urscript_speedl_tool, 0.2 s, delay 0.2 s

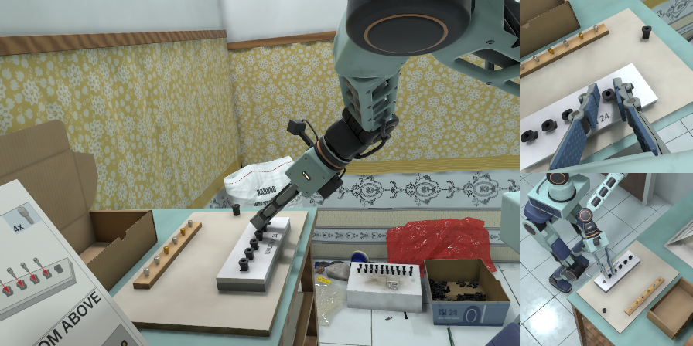R -24 326 776, -66 67 35, 47 0 88, 25. Base. Camera 396, -3 29 95, 99 11 0

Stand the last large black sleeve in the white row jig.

speedl(in_tool([0.107, 0.089, 0.075, -0.46, 0.04, 0.46]), a=5)
rq_move(200)
set_base([0.000, 0.000, 0.00])
